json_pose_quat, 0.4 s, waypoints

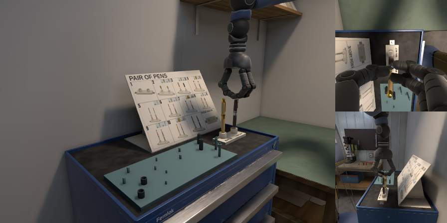R 627 -414 163, 0 0 -100, -97 23 0, 2, tips 0 -14 158, 15 13 161, -15 8 159. Base. Camera 304 400 312, 62 -75 -23, -77 -63 -2
{"arm": {"position": [0.627, -0.414, 0.163], "rotation": [0.001, 0.620, -0.785, 0.002], "gripper": 0.002, "thumb": [0.000, -0.014, 0.158], "index": [0.015, 0.013, 0.161], "middle": [-0.015, 0.008, 0.159]}, "base": [0.000, 0.000, 0.000]}

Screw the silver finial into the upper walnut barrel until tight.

{"arm": {"position": [0.632, -0.418, 0.163], "rotation": [0.000, 0.281, -0.960, 0.003], "gripper": 0.000, "thumb": [0.000, -0.011, 0.157], "index": [0.015, 0.008, 0.158]}}
